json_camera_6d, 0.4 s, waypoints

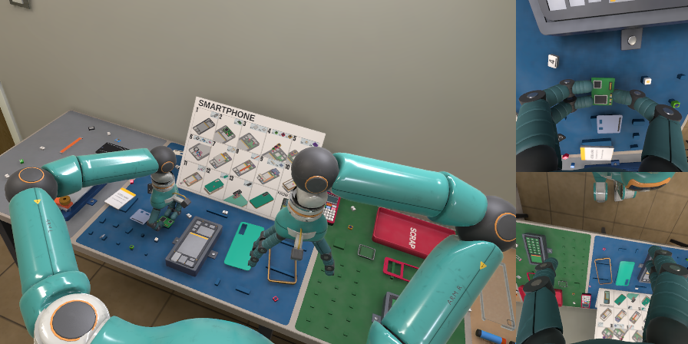R 64 174 735, -10 75 65, -99 -16 5, 126, tips 0 -75 146, 12 74 147, -12 74 147. L -271 147 1126, -11 76 64, -48 53 -71, 23, tips 0 22 129, 12 -19 131, -12 -19 131. Base. Camera 881, 9 -76 -65
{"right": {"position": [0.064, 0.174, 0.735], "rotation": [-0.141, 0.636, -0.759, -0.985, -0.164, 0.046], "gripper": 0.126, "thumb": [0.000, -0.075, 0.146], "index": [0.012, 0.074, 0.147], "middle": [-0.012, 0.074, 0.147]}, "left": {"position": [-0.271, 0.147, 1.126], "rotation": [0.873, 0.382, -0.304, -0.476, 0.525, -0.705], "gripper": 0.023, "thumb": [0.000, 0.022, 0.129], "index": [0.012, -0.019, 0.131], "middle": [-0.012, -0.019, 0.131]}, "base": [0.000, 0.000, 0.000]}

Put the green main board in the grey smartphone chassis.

{"right": {"position": [0.064, 0.174, 0.736], "rotation": [-0.141, 0.636, -0.759, -0.985, -0.164, 0.046], "gripper": 0.126, "thumb": [0.000, -0.075, 0.146], "index": [0.012, 0.074, 0.147], "middle": [-0.012, 0.074, 0.147]}, "left": {"position": [-0.267, 0.129, 1.111], "rotation": [0.873, 0.381, -0.305, -0.476, 0.525, -0.705], "gripper": 0.009, "thumb": [0.000, 0.018, 0.127], "index": [0.012, -0.016, 0.129], "middle": [-0.012, -0.016, 0.130]}, "base": [0.000, 0.000, 0.000]}
